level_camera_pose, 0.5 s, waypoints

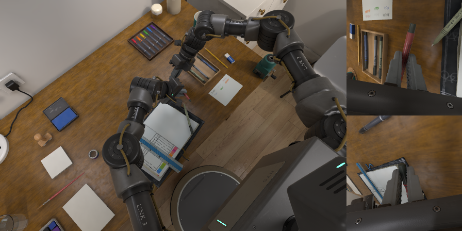R -2 843 493, -44 81 -39, 66 58 47, 10. L 43 843 419, 58 75 31, -61 66 -44, 9. Camera 929, 0 94 34, 100 0 0
R500711373456581461566558547010 L511711355558575531439566456009

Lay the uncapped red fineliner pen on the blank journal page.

R496711378456581461566558547000 L511711355559575531439566456000
